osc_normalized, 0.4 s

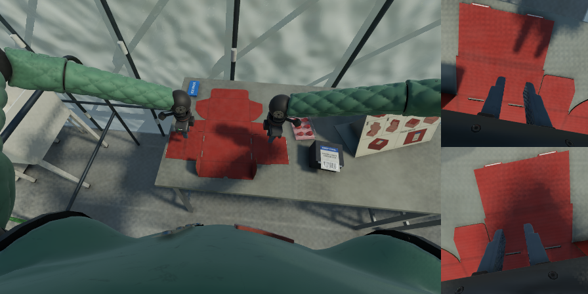R 634 -199 70, -1 -3 -100, -100 -5 1, 28. L 636 193 71, -1 3 -100, 100 -6 -1, 28. Base. Head 3 60. Camera 134 3 832, 49 3 -87, 6 -100 0

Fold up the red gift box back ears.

[0.461, -0.111, -0.229, -0.049, 0.008, 0.000, 0.49, 0.462, 0.113, -0.238, 0.058, 0.001, 0.000, 0.50, -0.002, -0.001, 0.000, 0.000, 0.000]
